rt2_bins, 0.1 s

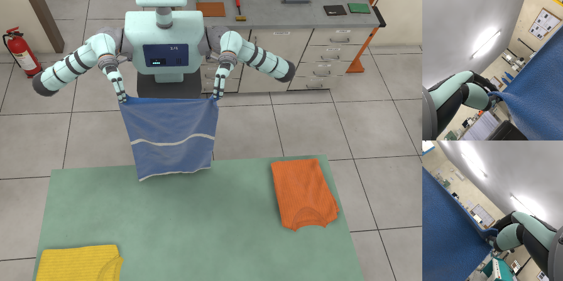R 410 -139 1463, 68 19 -71, 68 18 71, 0, tips 14 38 102, 17 48 105, 6 48 105. L 409 175 1464, 68 -18 -71, -68 19 -71, 0, tips 13 -38 102, 19 -51 106, 3 -44 103. Base. Camera 1040 46 2289, -48 10 -87, 9 99 6

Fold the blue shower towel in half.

0 134 128 123 128 126 127 254 128 128 128 128 128 128 128 128 128 134 128 122 128 128 128 255 128 128 128 128 128 128 128 128 128 128 128 128
